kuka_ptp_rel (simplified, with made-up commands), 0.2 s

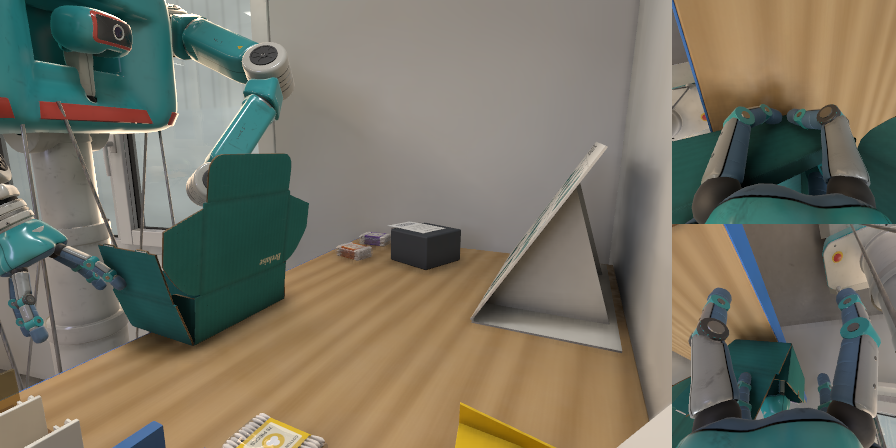R joints 54 46 -122 130 -5 -66 20, 223 -186 842, 38 23 -90, -40 92 7, 126, tips 0 -74 123, 73 0 123, 0 74 122, -73 0 123. L joints 73 7 -121 83 42 -62 -24, 394 61 797, 45 11 -89, 73 53 44, 16, tips 0 14 120, 12 0 119, 0 -16 119, -13 0 119. Torso joints 592. Base. Camera 747 -558 1057, -33 92 -20, 94 33 -2

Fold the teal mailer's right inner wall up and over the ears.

R: PTP_REL {A1 6.54, A2 1.58, A3 -2.33, A4 0.78, A5 5.45, A6 7.31, A7 -5.72}
R: GRIP(108.7)
R: SET_thumb({thumb_x 0.0, thumb_y 10.5, thumb_z 2.6})
R: SET_index({index_x -14.7, index_y 0.0, index_z 3.7})
R: SET_middle({middle_x 0.0, middle_y -14.7, middle_z 3.7})
R: SET_ring({ring_x 16.1, ring_y 0.0, ring_z 4.0})
L: GRIP(1.4)
L: SET_index({index_x 0.3, index_y 0.0, index_z -0.9})
L: SET_ring({ring_x 0.0, ring_y 0.0, ring_z 0.9})
